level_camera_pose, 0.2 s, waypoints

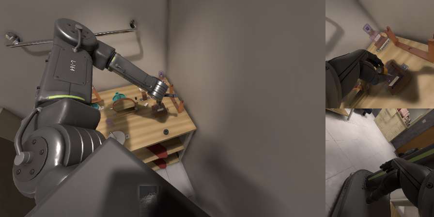R 163 809 -260, -12 99 5, -82 -7 -56, 81, tips 13 -10 103, 18 89 104, 3 90 105, -11 90 102, -24 88 86. L -22 506 451, -1 100 -1, 13 -1 -99, 23, tips 14 -23 104, 20 -58 106, 5 -59 105, -9 -34 51, -17 -33 46. Base. Head 35 51. Camera 1361, 0 78 62, 100 0 0
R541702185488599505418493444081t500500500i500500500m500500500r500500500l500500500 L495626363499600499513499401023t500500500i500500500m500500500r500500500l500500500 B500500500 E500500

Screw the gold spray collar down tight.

L494627363500600499455499411008t499490498i499504499m500504499r500500499l500500498 E499500
